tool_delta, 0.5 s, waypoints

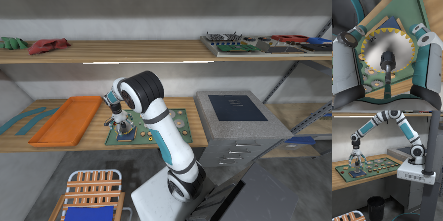R -313 661 501, 0 100 0, -4 0 100, 143, tips 0 -80 147, 78 -25 146, 47 64 147, -47 65 147, -77 -25 146. Base. Camera 781, 0 71 71, 100 0 0

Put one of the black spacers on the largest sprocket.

R500500500500500500515t500490500i534489484m505507500r494508500l467490484 B500500500
